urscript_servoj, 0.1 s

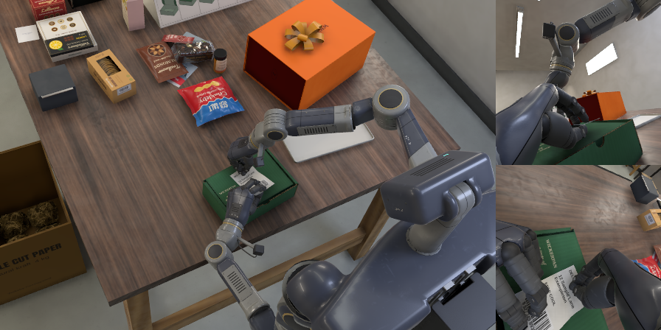R joints 12 90 -112 64 95 -47 12, 574 -12 84, -18 -16 -97, 73 64 -24, 0, tips 13 47 122, 21 48 125, 5 49 125, -12 51 122, -28 88 110. L joints 25 5 -29 75 112 -57 -89, 489 -9 94, 30 -86 -41, -49 23 -84, 1, tips 14 -37 124, 24 -52 125, 6 -55 124, -10 -43 56, -22 -42 51. Torso joints 691. Base. Camera -134 643 1496, 42 -39 -82, -57 -81 10
servoj([0.2081, 1.5664, -1.9585, 1.1085, 1.6590, -0.8228, 0.2020]) # right
rq_move(255) # right
set_thumb([0.013, 0.047, 0.122]) # right
set_index([0.021, 0.048, 0.125]) # right
set_middle([0.005, 0.049, 0.125]) # right
set_ring([-0.012, 0.051, 0.122]) # right
set_little([-0.028, 0.088, 0.110]) # right
servoj([0.4307, 0.0908, -0.5071, 1.3132, 1.9607, -0.9922, -1.5519]) # left
rq_move(251) # left
set_thumb([0.014, -0.037, 0.124]) # left
set_index([0.024, -0.052, 0.125]) # left
set_middle([0.006, -0.055, 0.124]) # left
set_ring([-0.010, -0.043, 0.056]) # left
set_little([-0.022, -0.042, 0.051]) # left
set_torso([0.691])
set_base([0.000, 0.000, 0.0000])

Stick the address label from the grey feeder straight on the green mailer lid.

servoj([0.2054, 1.5541, -1.9651, 1.1023, 1.6576, -0.8193, 0.1984]) # right
set_thumb([0.021, 0.080, 0.100]) # right
set_index([0.019, 0.028, 0.113]) # right
set_middle([0.005, 0.040, 0.119]) # right
set_ring([-0.013, 0.051, 0.122]) # right
servoj([0.4248, 0.0981, -0.5103, 1.3234, 1.9572, -0.9783, -1.5355]) # left
rq_move(210) # left
set_thumb([0.015, -0.027, 0.125]) # left
set_index([0.024, -0.064, 0.126]) # left
set_middle([0.006, -0.064, 0.125]) # left
set_ring([-0.010, -0.041, 0.060]) # left
set_little([-0.022, -0.041, 0.055]) # left
set_base([0.000, 0.000, -0.0001])
